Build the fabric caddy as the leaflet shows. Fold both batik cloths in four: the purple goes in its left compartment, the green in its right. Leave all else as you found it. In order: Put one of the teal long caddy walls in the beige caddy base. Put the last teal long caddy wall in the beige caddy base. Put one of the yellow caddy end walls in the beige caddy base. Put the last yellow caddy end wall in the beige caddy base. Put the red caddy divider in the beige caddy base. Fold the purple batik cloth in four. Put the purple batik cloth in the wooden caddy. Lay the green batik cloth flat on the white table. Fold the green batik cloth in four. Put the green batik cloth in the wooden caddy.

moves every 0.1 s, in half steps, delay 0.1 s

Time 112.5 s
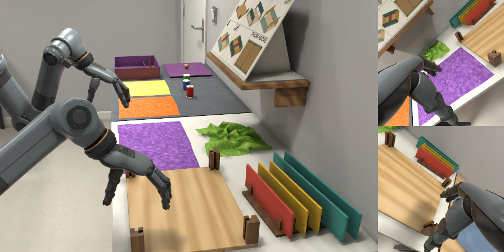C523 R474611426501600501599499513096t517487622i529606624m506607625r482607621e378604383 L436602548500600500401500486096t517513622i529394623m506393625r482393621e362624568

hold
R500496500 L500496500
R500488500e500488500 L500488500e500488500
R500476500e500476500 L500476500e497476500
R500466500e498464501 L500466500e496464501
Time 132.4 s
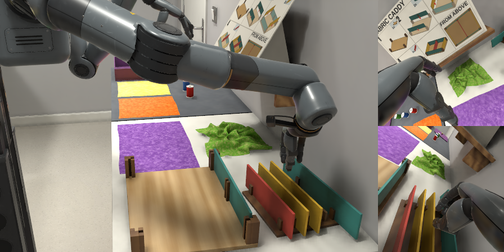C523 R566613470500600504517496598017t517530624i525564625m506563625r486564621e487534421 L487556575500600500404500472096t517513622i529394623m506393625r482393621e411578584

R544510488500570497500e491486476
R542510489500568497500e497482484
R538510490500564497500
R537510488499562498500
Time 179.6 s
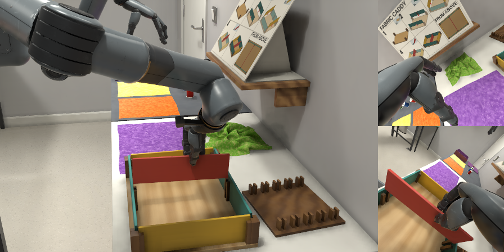C523 R505610470494600505473493596000t517539623i524556625m506555624r487553621e455524396 L466556569500600500404500472096t517513622i529394623m506393625r482393621e390577578

R497508500501500494500
R496506498
R497502500500500497500
hold
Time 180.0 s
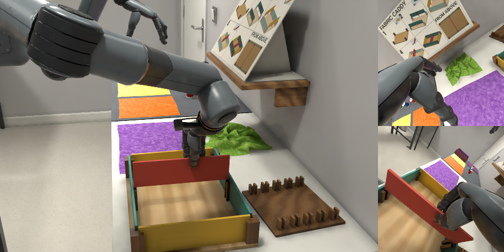C523 R504611469496600506473494596000t517539623i524556625m506555624r487553621e455525396 L466556569500600500404500472096t517513622i529394623m506393625r482393621e390577578

R500500500
hold
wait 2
R500500500500502500500
hold
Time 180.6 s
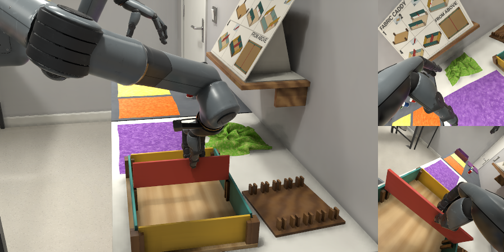C523 R504612469497600506473494596000t517539623i524556625m506555624r487553621e455525396 L466556569500600500404500472096t517513622i529394623m506393625r482393621e390577578

hold
R500504500
R497510500499500498500
R497514500t503528487
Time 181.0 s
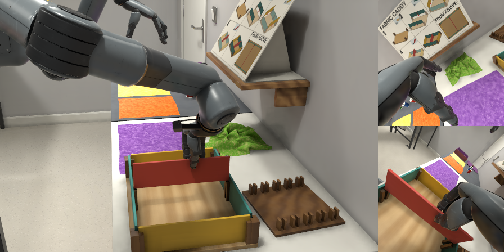C523 R505612469497600506473494596000t517539623i524556625m506555624r487553621e454525396 L466556569500600500404500472096t517513622i529394623m506393625r482393621e390577578

R500514500
hold
hold
hold
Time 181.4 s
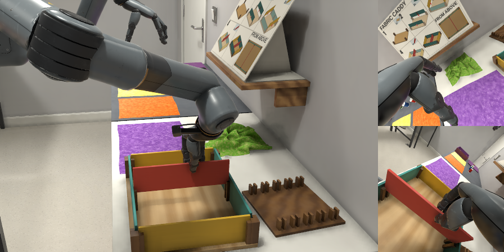C523 R504615469498600505473494596000t517539623i524556624m506555624r487553621e455526396 L466556569500600500404500472096t517513622i529394623m506393625r482393621e390577578

R498520501
R498540501
R498548501
R500544500
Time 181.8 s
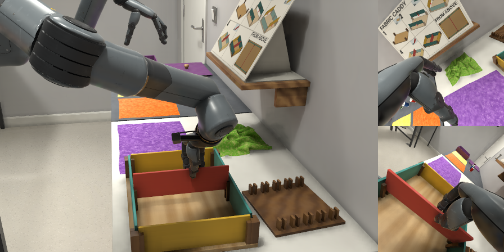C523 R504620469498600505473494596000t517539623i524556625m506555624r487553621e455529397 L466556569500600500404500472096t517513622i529394623m506393625r482393621e390577578

R500536500
R500524500
R498512501
hold
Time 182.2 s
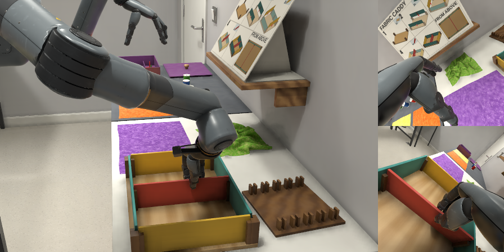C523 R505627469498600505473494596000t517539623i524556624m506555624r487553621e455534400 L466556569500600500404500472096t517513622i529394623m506393625r482393621e390577578

R499504498498498501500
hold
hold
Rt503521491i499486494m500495497r500498499
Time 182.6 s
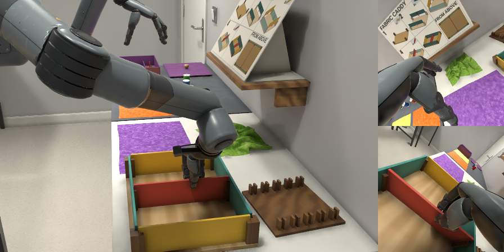C523 R505627469498600505473495596000t517539623i524556625m506555624r487553620e456534400 L466556569500600500404500472096t517513622i529394623m506393625r482393621e390577578

R499502498t501507497i500495498m500498499r500499500
Rt500499500i500501500m500501500r500501500
R498502501t500499500i500501500m500501500r500501500
Rt500499500i500502500m500502500r500502500
R500498500t500499500i500502500m500503500r500503500
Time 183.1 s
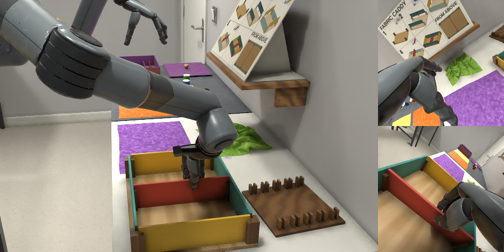C523 R504627470497600505473495596004t517536623i524558625m506556624r487554621e456534400 L466556569500600500404500472096t517513622i529394623m506393625r482393621e390577578

R500482500t500495500i501506500m500506500r499508500e499484493
R500462500t500489500i501511500m500511501r499511500e500472487
R500442500t500485500i501515500m500513500r499515500e498462481
R500432500t500482500i502517500m500514500r499517500e494460479
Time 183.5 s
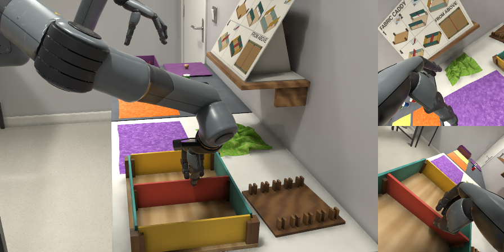C523 R504622470497600505473495596019t517529623i525566625m506564624r486563621e456531399 L466556569500600500404500472096t517513622i529394623m506393625r482393621e390578578

R500440500m500513500r499511501e495466484
R500454500r499509500
R500478500m500505500
R502492499
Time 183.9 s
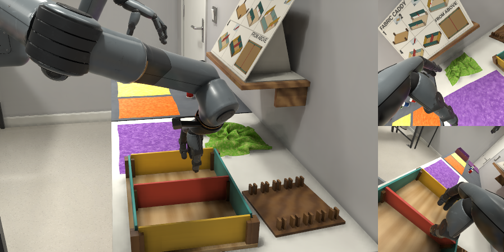C523 R504610469498600505473495596048t517514623i527580625m506579624r485578621e455524395 L466556569500600500404500472096t517513622i529394623m506393625r482393621e390578578

hold
hold
B500500501
B506500511
B514500528
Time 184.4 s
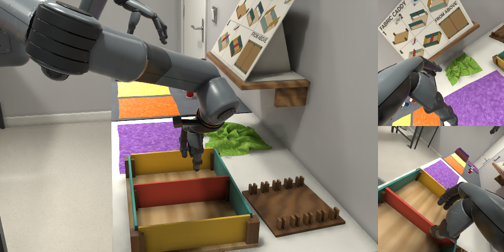C523 R504610469497600505472495596050t517514623i527580625m506580624r484580621e455523395 L466556569500600500404500472096t517513622i529394623m506393625r482393621e390578578

R504502505 L504502505 B521501544
R508504509 B523501548
B519501538
B510500519
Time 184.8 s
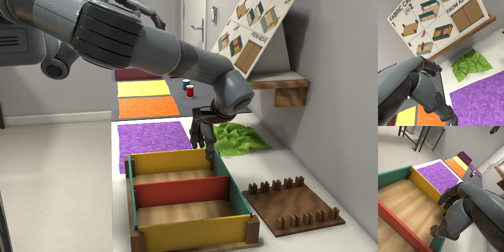C523 R514610486497600505463494593050t517514623i527580625m506580624r484580621e472524407 L465556581500600501407500462096t517513622i529394623m506393625r482393621e388578582

hold
R489494486 L489492486
hold
R503502500
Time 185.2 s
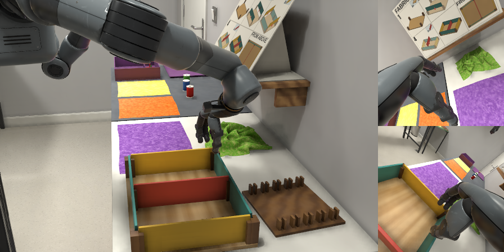C523 R516610492497600504459495591050t517514623i527580625m506580624r484580621e477524412 L464556585500600500409501459096t517513622i529394623m506393625r482393621e388578584

hold
hold
hold
hold
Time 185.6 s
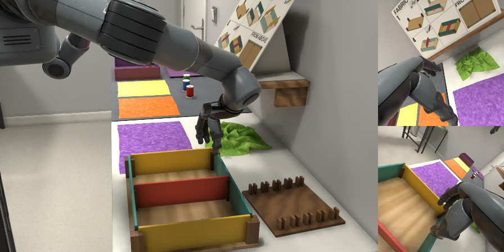C523 R517610492496600504460495591050t517514623i527580625m506580624r484580621e477524411 L465556585500600500409500459096t517513622i529394623m506393625r482393621e388578584

hold
R490482510500518500500 L501514504500502500500t500498501i500502501m500502500r500502500
R481466521497536500500 L503530510t500493502i499507501m500508500r501508500
R469452528496550498500 L498544514500504500500t500489501i499511501m500512500r501512500
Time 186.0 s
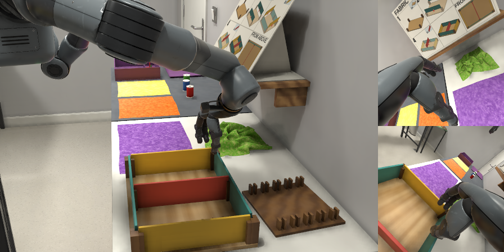C523 R515609492497600505464495593050t517514623i527580625m506580624r484580621e476522410 L465557585500600501408501460096t517512622i529394624m506393625r482393621e387578583

R463448530497556497500 L496552514500506500500t500489501i499512500m500512500r501512500
R462456533499556498500 L494558515500508500500t500488500i499512500m500512500r501512500
R465472530500552500500 L498560517500508500500t500489500i499512500m500512500r501512500
R468484531500548500500 L503562516499506498500t500488500i499511500m500512500r501512500
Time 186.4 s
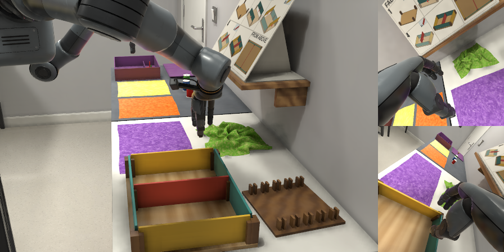C523 R509599498499600503502497600050t517514623i527580625m506580624r484580621e472512404 L464567588500600501407500464074t517499624i528409625m506408625r483408621e376580582

R468492534500548500500e479538484 L503562516499506498500t500496500i500502500m500501500r501506500
R466496535500550500500e480566491 L501564517500506500500t500487500i500507500m500503500r500504500
R464498534500554500500 L499568518500506500500t500498500i500502500m500503500
R462498539499560498500 L498576520502508499500i500502500m500502500
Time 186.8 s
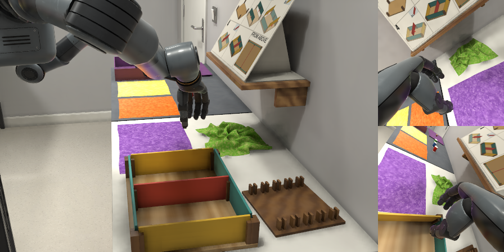C523 R501597505499600502536498593050t517514623i527580625m506580624r484580621e468519401 L464581591500600500405500468056t517489624i527418625m506415625r484418621e366580579

R461498541499564498500 L499580521502508499500t500502500m500503500
R461500541499564498500 L500580523499508498500
R460510540497562500500 L500580523499508498500
R457524539497562500500e493608577 L499580521500508500500
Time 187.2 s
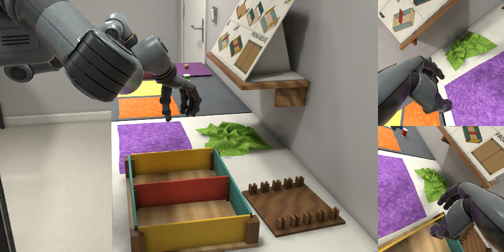C523 R493597514500600502573498568050t517514623i527580625m506580624r484580621e465539406 L464597596500600500403500474051t517487624i527420625m506420625r484420621e358579578

R457546539497556500500e488598584 L499578521500506500500
R460566537497546500500 L499576521500506500500
R467582532497532500500 L499570518500506500500
R473590524498522501500 L500564516
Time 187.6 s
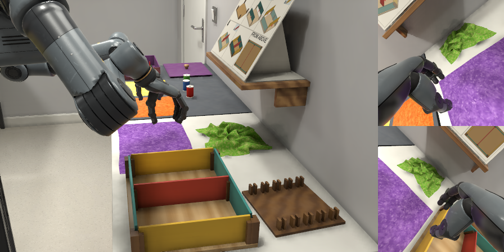C523 R484606522500600501594499533050t517514623i527580625m506580624r484580621e462560422 L464615601499600500402499479050t517487624i527420625m506420625r484420621e355578578

R477590519498516501500e476538537 L500560513502504499500
R480584516500512500500e481528533 L500552513
R484570515500510500500 L500542510500502500500
R489552512500506500500 L501528507
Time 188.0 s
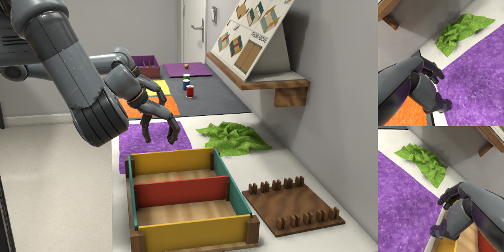C523 R479624526500600500598500520050t517514623i527580625m506580624r484580621e457569431 L464628604500600500402500482050t517487624i527420625m506420625r484420621e355578578

R494528505 L501514504
R497508500500502500500
R499500498 L499500498
hold
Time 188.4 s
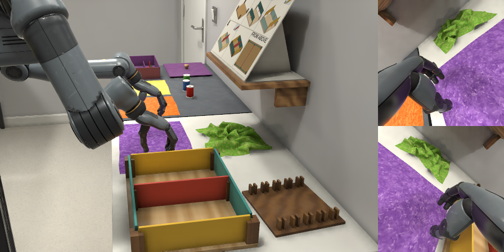C523 R477632528500600500599500517050t517514623i527580625m506580624r484580621e454572433 L464631605500600500402499483050t517487624i527420625m506420625r484420621e355578578

R500502500 L500502500
R501518502500498500500 L498518501
R504536502500496500500 L494536502500498500500
R504540502500496500500 L493540501500496500500
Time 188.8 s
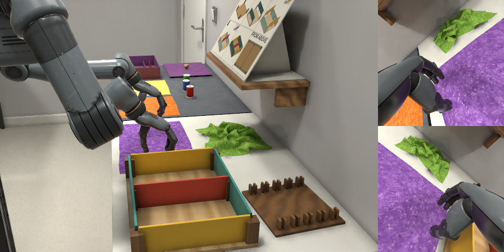C523 R477633528500600500599500517050t517514623i527580625m506580624r484580621e454572434 L464633605500600500402500483050t517487624i527420625m506420625r484420621e355578578

R503532500 L497534500
R500528500 L497528500
R500524500 L500522500
R500514500e504498502 L500514500
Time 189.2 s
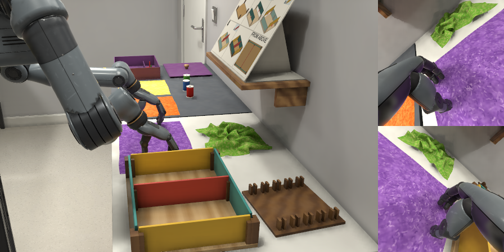C523 R478641528500600500598500519050t517514623i527580625m506580624r484580621e453573435 L463641605499600500402499481050t517487624i527420625m506420625r484420621e356579576

hold
R500502500
Lm500499500
hold
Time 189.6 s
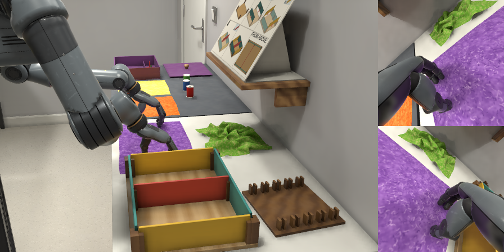C523 R478642528500600500598500519050t517514623i527580625m506580624r484580621e453573435 L463642605500600500402500481050t517487624i527420625m506420624r484420621e356579576

R500504500 L500504500
R500506500i500499500 L500508500i500501500
L500508500500500500500
R500506500m500500501
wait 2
R500508500t500505500i500495500m500496500r500495500 Lt500495500i500505500m500504501r500505500
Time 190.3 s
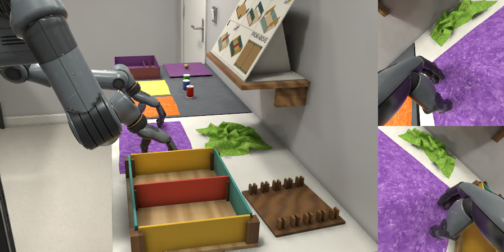C523 R478642528501600500598499519050t517513623i527580625m506580624r484580621e453573435 L463642605500600500402500481050t517487624i527420625m506420624r484420621e356579576

R500510500t500511500i499490500m500490500r501490500 L500510500t500489500i499511500m500510500r501511500
Rt500512500i499488500m500488500r501488500 Lt500488500i499512500m500512500r501512500
Rt501511500i499488500m500488500r501488500 Lt500488500i499512500m500512500r501512500
Rt501511500i500495500m500495500r500495500 Lt500488500i499506500m500505500r500505500
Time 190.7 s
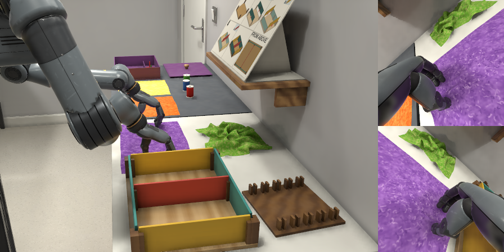C523 R478642528500600500598500519032t516521624i526570625m506570624r485569621e453573436 L463642605500600500402500481034t516481624i526430625m506430625r485430621e356579576

Ri500495500m500495500r500495500 Lt501494499i500505500m500505500r500505500
Rt501505499i500496499m500498500r501494500 Lt501492499
Rt502517495i499488497m500494498r501493500 Lt501492498i500503499m500501499r500504500
Rt503527490i499483494m500491497r501494500 Lt502483496i499508498m500503499r500505500
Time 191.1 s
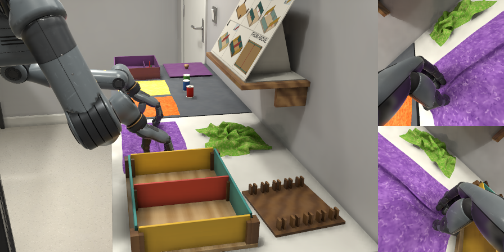C523 R477642528500600500598500519020t516527623i525563624m506564624r486562621e453573436 L463642605500600500402500481022t517475624i525437625m506436625r486437621e356579576

Rt503522492i499487496m500493498 Lt503475492i499513496m500506498
Rt501509497i500494499r500497500 Lt502478493r500503500
Rt501504500i500496500m500499501 Lt501490497i500506498r500503500
Rt501501500i500497500r500497500 Lt500496499i500503499r500503500
